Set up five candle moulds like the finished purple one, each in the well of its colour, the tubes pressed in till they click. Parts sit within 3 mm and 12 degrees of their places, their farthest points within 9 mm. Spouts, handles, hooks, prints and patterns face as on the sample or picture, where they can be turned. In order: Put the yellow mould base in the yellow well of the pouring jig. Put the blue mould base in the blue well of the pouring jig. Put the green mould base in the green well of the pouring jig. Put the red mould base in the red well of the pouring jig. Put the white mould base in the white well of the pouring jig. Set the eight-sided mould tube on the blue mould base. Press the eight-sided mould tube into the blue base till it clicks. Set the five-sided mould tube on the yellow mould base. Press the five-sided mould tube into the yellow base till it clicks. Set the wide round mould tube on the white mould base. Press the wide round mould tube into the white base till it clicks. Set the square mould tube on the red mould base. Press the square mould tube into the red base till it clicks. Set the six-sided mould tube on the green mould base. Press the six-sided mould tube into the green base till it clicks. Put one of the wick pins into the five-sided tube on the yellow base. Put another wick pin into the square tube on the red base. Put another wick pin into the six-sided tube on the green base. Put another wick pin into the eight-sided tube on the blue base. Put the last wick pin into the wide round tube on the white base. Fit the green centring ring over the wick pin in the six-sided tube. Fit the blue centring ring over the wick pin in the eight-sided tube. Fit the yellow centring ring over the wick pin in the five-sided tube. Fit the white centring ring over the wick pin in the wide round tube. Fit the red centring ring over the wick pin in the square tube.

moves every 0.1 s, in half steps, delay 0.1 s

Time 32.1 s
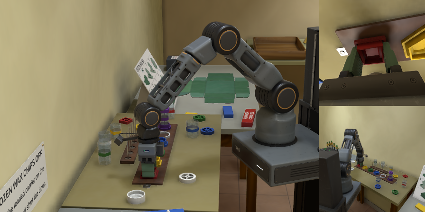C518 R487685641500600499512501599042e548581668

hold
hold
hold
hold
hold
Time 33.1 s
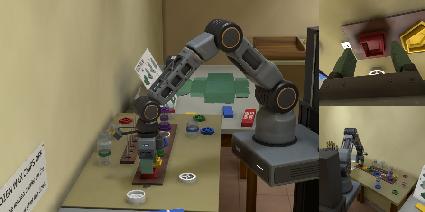C518 R487677638500600499512501599071e551579668

R479474419500502500500
R473496402
R473510397
R476516405500502500500
R479520419
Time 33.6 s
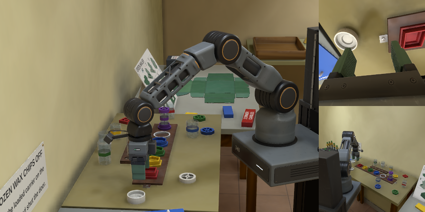C518 R481675613500600500514500599071e546590656

R485522439
R489522462
R495514480
R498506492
hold
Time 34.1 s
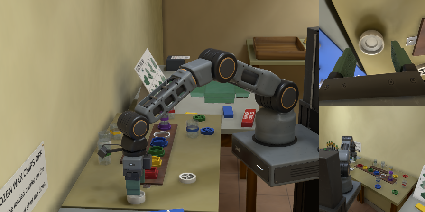C518 R478679603500600500514500599071e543599650

hold
hold
R501518502
R501534502
R500536500499502498500
R500528500
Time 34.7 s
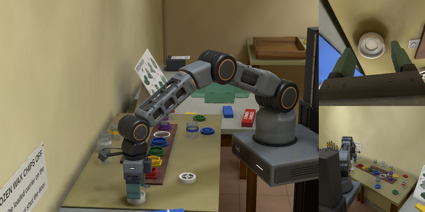C518 R478684603500600499514501599071e542602649

R498516501500500500500
hold
R500500500
hold
R500500500500500500460
R500500500500500500460
R500500500500500500460
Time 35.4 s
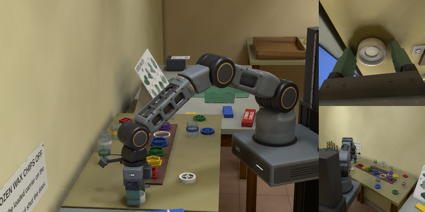C518 R478687603500600499514501599071e542603649

hold
R500500500500500500460
R500500500500500500460
R500500500500500500490
R500500500500500500490
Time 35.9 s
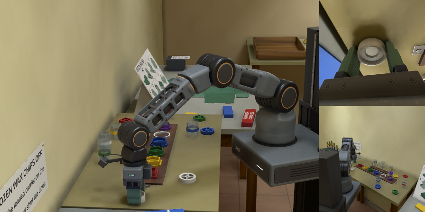C518 R478687603500600499514501599053e542603649

R500498500500500500490
R500488500
R500472504
R503456517500502500500
R506446536500504500500
R510452564500504500500
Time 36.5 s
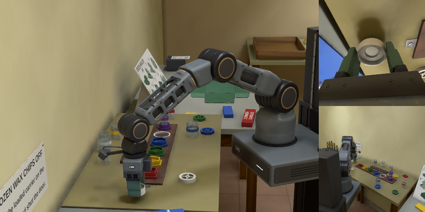C518 R479680606500600499515501599053e543599651

R517468586500504500500
R517484597500506500500
R516492600502506499500
R516498600502504499500
R519500601502504499500
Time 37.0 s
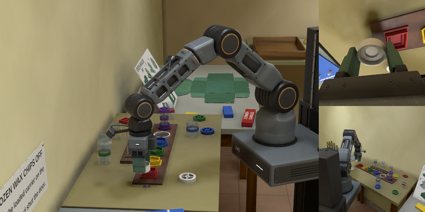C518 R482674631500600499520501598053e548583663

R519500601500506500500
R518498599500506500500
R518498599502504499500
R516500600502504499500
R517500602502506499500
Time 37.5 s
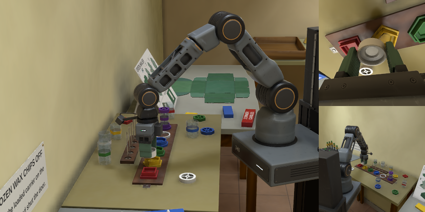C518 R487674658500600499524501597053e553574676

R516500600500506500500
R518500599500506500500
R518500599
R518500599502504499500
R516500600502506499500
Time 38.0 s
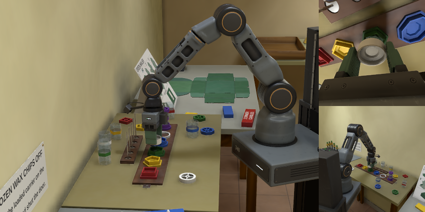C518 R491674687500600499529501596053e557570688

R516500600502506499500
R516500600500506500500
R518502599
R517506597503504501500
R514514585503506501500
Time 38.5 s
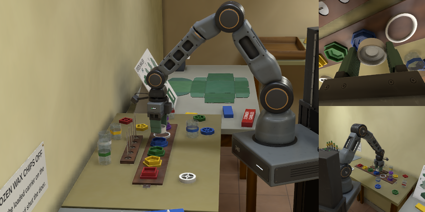C518 R496674715500600499534501594053e559569699

R511520568500506500500
R508524544500504500500
R503524521502504499500
R500514507
R499504503
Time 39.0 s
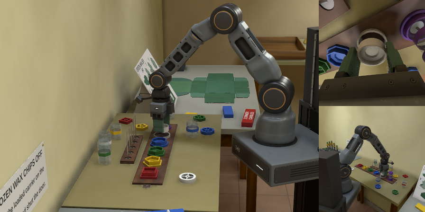C518 R498680728500600500538500592053e556572706

hold
hold
R499510498
R501520497
R500520500
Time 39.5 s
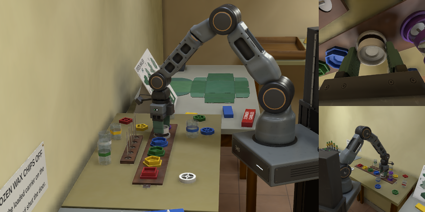C518 R498682728500600500538500592053e556573707

R500514500
R500512500
R500510500
R500506500
hold
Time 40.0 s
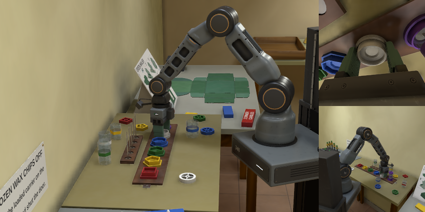C518 R498685728500600500538500592053e554574707

R500502500500500500500
hold
R500502500500500500514
hold
hold
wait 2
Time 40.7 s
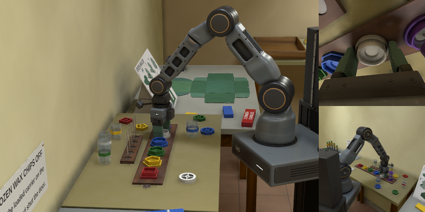C518 R498685728499600500538501592066e554574707

hold
R501500502
R501484502
R500462500
R500440500
R500426500500502500500
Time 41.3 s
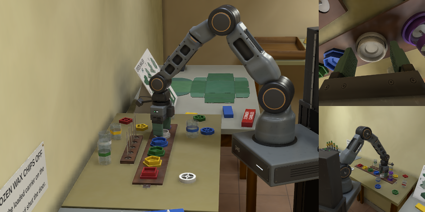C518 R498681728500600500538501592067e556573707

R500412500500504500500
R506406499500504500500
R536430502500504500500
R570464507500504500500
R590502506499504498500
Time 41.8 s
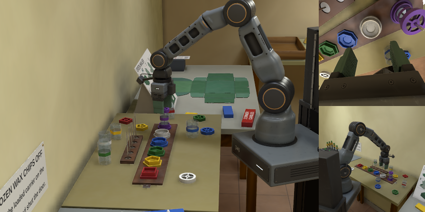C518 R501659728499600500541501591067e569565702

R594530504499504498500
R582540504500504500500
R566536505500504500500
R544530504
R525526503502502499500
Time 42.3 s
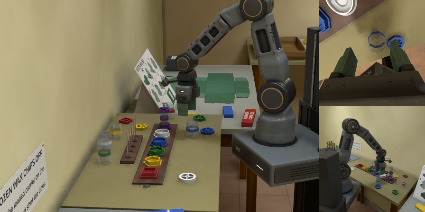C518 R524665730499600499544501590067e582560700

R512516500
hold
hold
hold
R500524500499498498500
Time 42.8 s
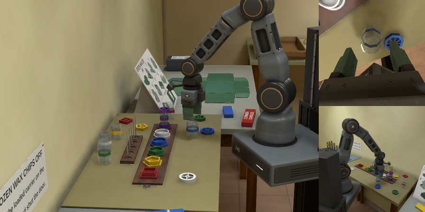C518 R527669730499600500545500589067e582560700

R500546500499496498500
R498548501
R500538500
R502522499
hold
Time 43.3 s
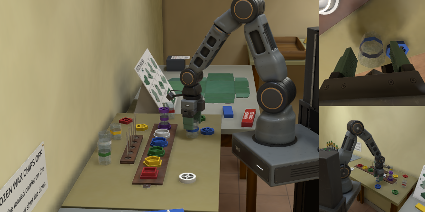C518 R527679730500600500544500590067e574563704

hold
hold
R500500500500500500460
R500500500500500500460
R500500500500500500460
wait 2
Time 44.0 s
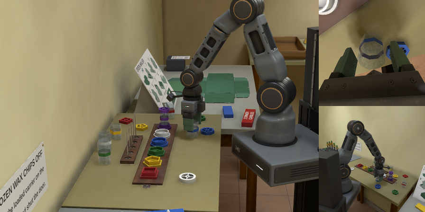C518 R527679730500600500544500590065e574563704

R500500500500500500460
R500500500500500500460
R500500500500500500460
R500498500500500500490
R500486500500500500490
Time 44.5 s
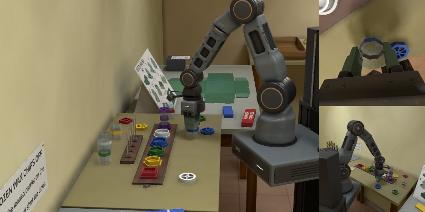C518 R527679730500600500544500590044e574563704

R496474498500498500490
R480462486500494500500
R460456473500488500500
R438462455500484500500
R422474444498482501500
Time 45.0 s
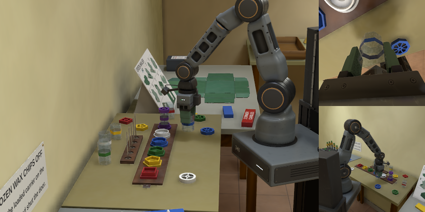C518 R521670726500600500538500593044e578562701

R416486441498482501500
R417492440498482501500
R426498447500480500500
R438502455500480500500
R455508468498484501500
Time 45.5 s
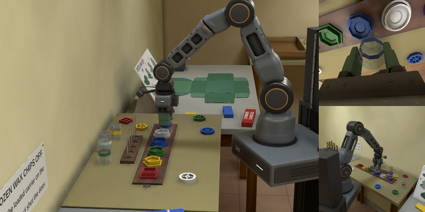C518 R499667709500600500518500598044e565566697

R474512480498488501500
R488510491
hold
hold
hold
R501510502500498500500
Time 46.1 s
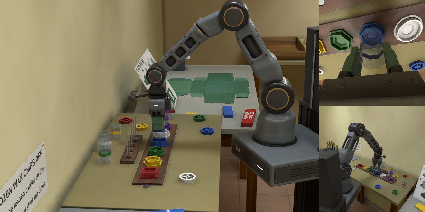C518 R495669706500600499513501599044e562567696

R501520502
R500522500
R500520500
R500520500
R500524500
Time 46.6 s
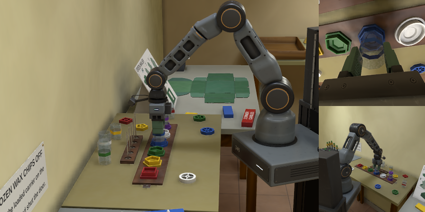C518 R495674706500600499512501599044e560569697

R500526500
R500534500
R502534499
hold
hold
